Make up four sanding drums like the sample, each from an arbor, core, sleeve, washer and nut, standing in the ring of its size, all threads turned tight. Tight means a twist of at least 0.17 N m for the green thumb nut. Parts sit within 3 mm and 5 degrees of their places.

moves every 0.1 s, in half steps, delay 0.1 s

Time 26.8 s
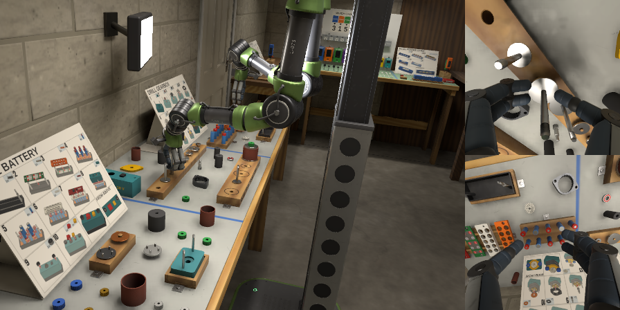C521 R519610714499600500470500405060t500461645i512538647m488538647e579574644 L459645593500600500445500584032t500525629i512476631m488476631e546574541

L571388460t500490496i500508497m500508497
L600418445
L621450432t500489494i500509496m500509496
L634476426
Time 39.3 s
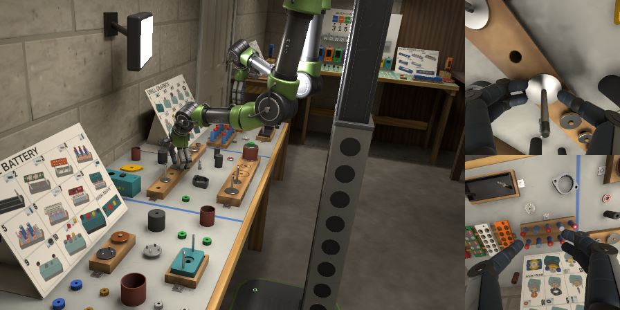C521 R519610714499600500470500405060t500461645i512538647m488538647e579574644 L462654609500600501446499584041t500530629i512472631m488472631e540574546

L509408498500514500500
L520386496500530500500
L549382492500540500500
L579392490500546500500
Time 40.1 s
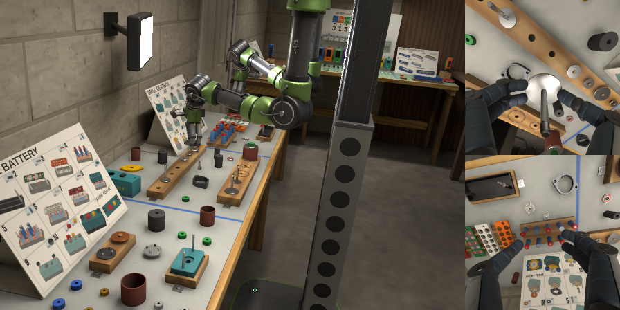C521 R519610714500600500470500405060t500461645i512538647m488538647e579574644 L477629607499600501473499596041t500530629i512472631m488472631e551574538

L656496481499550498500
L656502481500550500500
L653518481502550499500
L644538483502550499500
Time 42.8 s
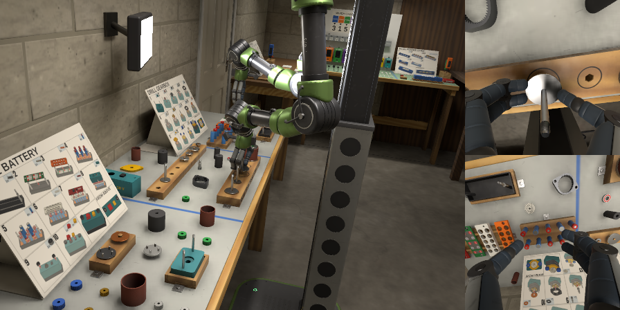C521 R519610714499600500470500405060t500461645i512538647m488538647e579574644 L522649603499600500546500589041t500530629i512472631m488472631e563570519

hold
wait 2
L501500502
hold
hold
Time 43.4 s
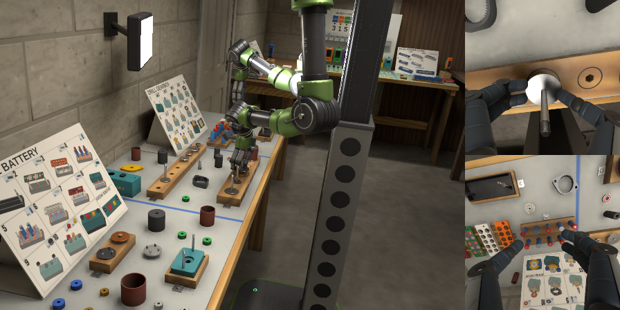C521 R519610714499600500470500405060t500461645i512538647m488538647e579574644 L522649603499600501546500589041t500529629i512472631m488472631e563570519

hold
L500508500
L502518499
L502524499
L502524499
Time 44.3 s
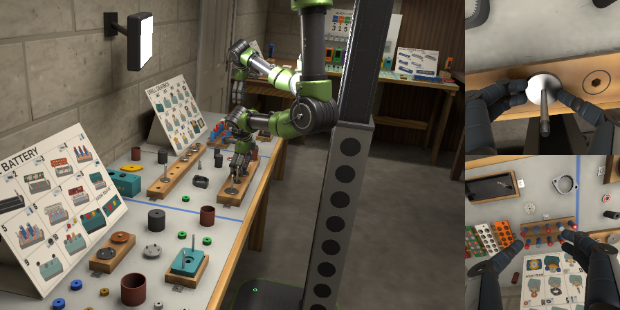C521 R519610714499600500470500405060t500461645i512538647m488538647e579574644 L522654603499600500546500589041t500529629i512472631m488471631e562571521

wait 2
Lt500494498i500506498m500505498
Lt500501500i500501500m500501500
Lt500502500i500499500m500499500
Lt500503500i500497500m500497500
Lt500505502i500495501m500495502
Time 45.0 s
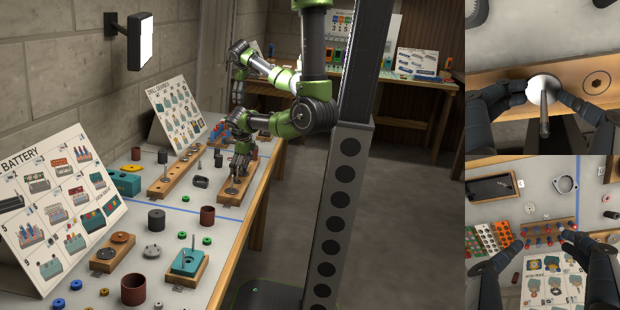C521 R519610714499600500470500405060t500461645i512538647m488538647e579574644 L521654603499600501546500589042t500530629i512471631m488471631e562571521

Lt500506505i500494504m500495504
Lt500506506
L503500497t500505505m500497503
Lt500505504
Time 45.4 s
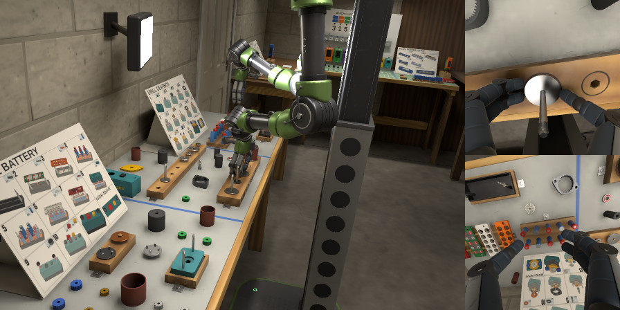C521 R519610714499600500470500405060t500461645i512538647m488538647e579574644 L521654603499600501546499589051t500534633i512466634m488466634e562571521

L503504497t500506503m500498501
L503502497m500498501
L503498497t500507502
hold
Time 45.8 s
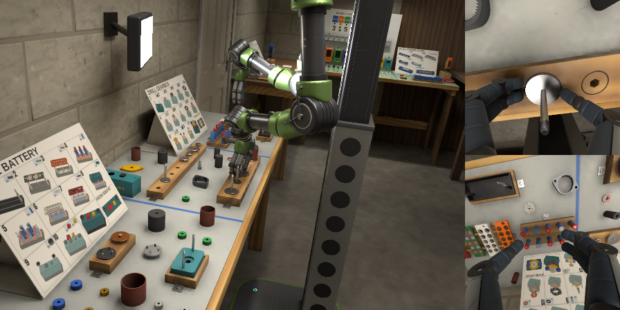C521 R519610714499600500470500405060t500461645i512538647m488538647e579574644 L521653603499600501546499589053t500535634i512465635m488465635e562571521

L504498499
Lm500501500
Lt500502500m500501499
Lt500501500
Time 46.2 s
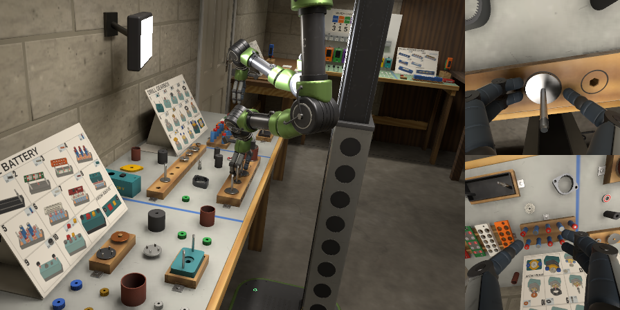C521 R519610714499600500470500405060t500461645i512538647m488538647e579574644 L522653603499600501546500589058t500540635i512465635m488464635e562571520

Lt500499499
hold
L502486499t500498499
L500460500t500497499
L502426499
L502394499
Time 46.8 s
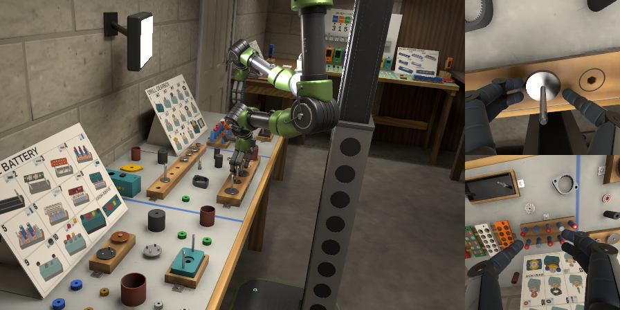C521 R519610714499600500470500405060t500461645i512538647m488538647e579574644 L522650603499600501546500589056t500537634i512465635m488465634e562571520

L483380493500492500500t500494495i500505495m500505496
L456384483500478500500i500505496
L420410469499464498500i500504497m500505497
L388442460499456498500t500501500i500499500m500499500
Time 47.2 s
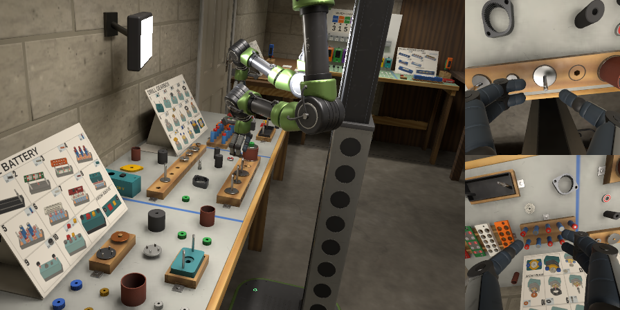C521 R519610714499600500470500405060t500461645i512538647m488538647e579574644 L518633602499600501541499591045t500532630i512469631m488469631e565570518

L367470454497450500500t500496499i500503499m500503499
L356488448498448501500t500498500m500502500
L352496446498448501500t500495498i500504498m500504498
L351498444498448501500t500500501i500501500m500501500
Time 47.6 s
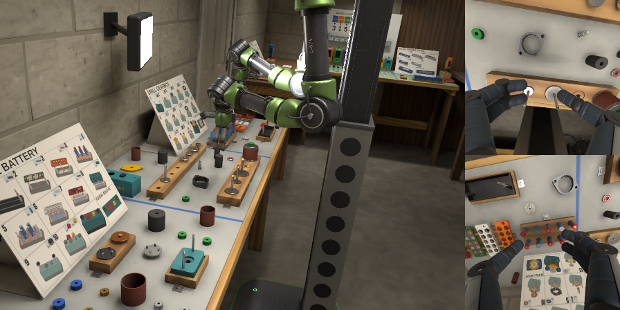C521 R519610714499600500470500405060t500461645i512538647m488538647e579574644 L499628595500600501516499599041t500529629i512471630m488471631e567571526

L351498444498448501500
L351500444498448501500t500501501
L355502446498448501500
L359504448498446501500
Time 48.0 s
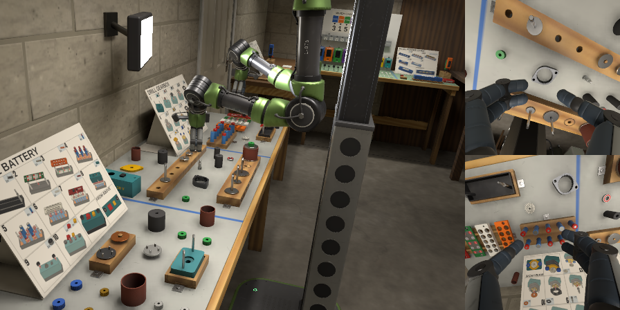C521 R519610714499600500470500405060t500461645i512538647m488538647e579574644 L476628587500600500489500599040t500529630i512472630m488472630e559573536

L377510453498446501500
L402518463498446501500
L435522474498456501500
hold
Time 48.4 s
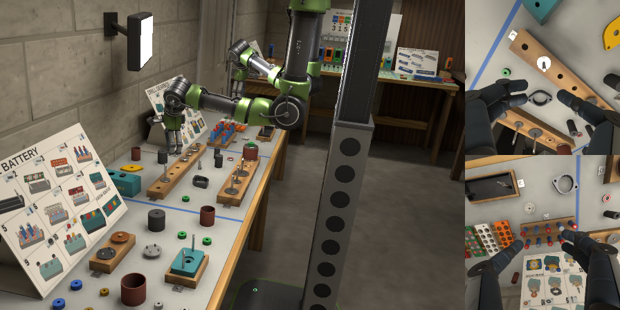C521 R518610714500600500470500405060t500461645i512538647m488538647e579574644 L457629580501600500462500592040t500529630i512472630m488472630e548574541

L486508493500486503500
L496502498
hold
hold
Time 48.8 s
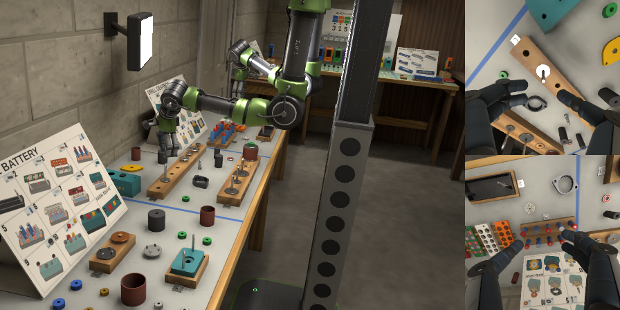C521 R519610714499600500470500405060t500461645i512538647m488538647e579574644 L454631579500600500453500588040t500529630i512472630m488472630e546574541

hold
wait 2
L503522497
L503548497
L503578497
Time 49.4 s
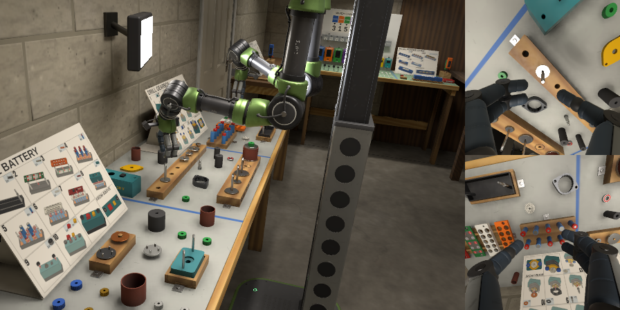C521 R519610714499600500470500405060t500461645i512538647m488538647e579574644 L454632579500600500454500589040t500529630i512472630m488472630e546574541

L502596499
L502600499
L502594499500500500500
L503576500
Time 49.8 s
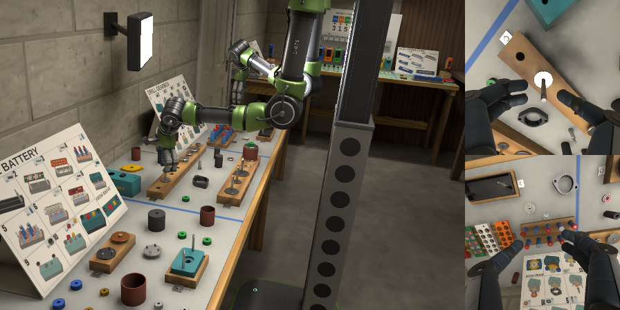C521 R519610714499600500470500405060t500461645i512538647m488538647e579574644 L454647579500600500453500589040t500529630i512472630m488472630e545574542

L502556499t500495500i500504500m500504500
L504536499i500505500m500505500
Lt500495500i500505500m500505500
Lt500495500i500505500m500505500
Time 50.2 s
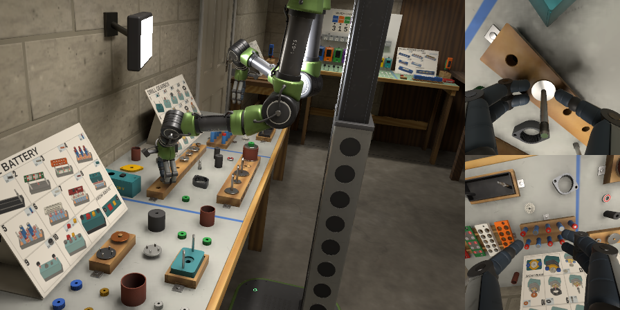C521 R519610714499600500470500405060t500461645i512538647m488538647e579574644 L454655579500600500453500589033t500525630i512475630m488475630e542574542

Lt500500499i500505500m500505500
Lt500501500i500505500m500505500
Lt500499500i500499500m500500499
Lt500495499i500501499m500501499
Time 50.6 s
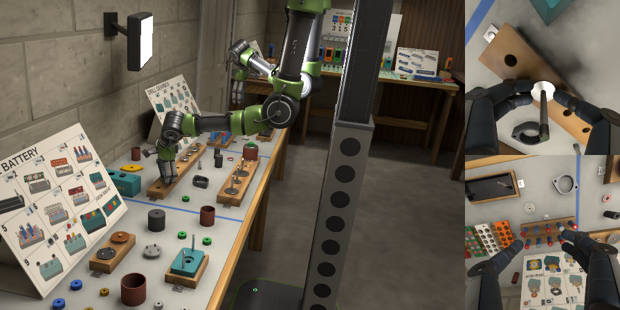C521 R519610714499600500470500405060t500461645i512538647m488538647e579574644 L454656579500600500453500588027t500524629i512480631m488480631e542574542

hold
hold
L503492497i500502499m500503499
L503480497t500497499i500503499
L503460497t500496499i500504499m500504499
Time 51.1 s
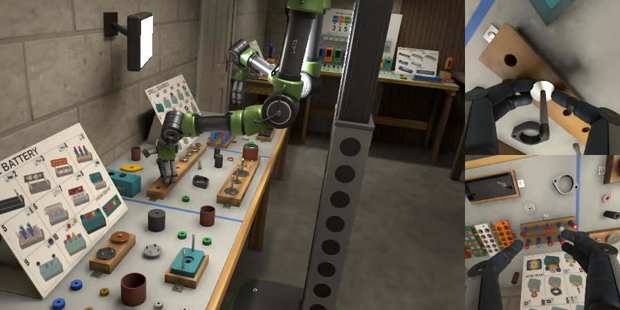C521 R519610714499600500470500405060t500461645i512538647m488538647e579574644 L454655579500600500453500588025t500521628i512479630m488479630e542574542

L502438499t500495498
L503420500500514500500t500494498i500504499m500504499
L507410502500528500500t500494497i500505498m500505498
L514406507500542500500t500493497m500506498
